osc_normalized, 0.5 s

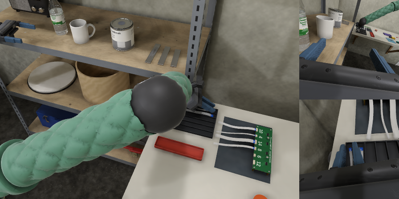R 652 -812 27, 12 -82 -56, -99 -14 0, 17. L 727 66 187, 10 -99 -7, -100 -10 1, 110. Camera -126 -773 831, 67 20 -72, 28 -96 -1

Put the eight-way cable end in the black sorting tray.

[-0.310, -0.251, 0.277, -0.019, -0.004, -0.101, 0.69, -0.003, 0.002, 0.002, 0.000, 0.000, 0.000, -1.00]
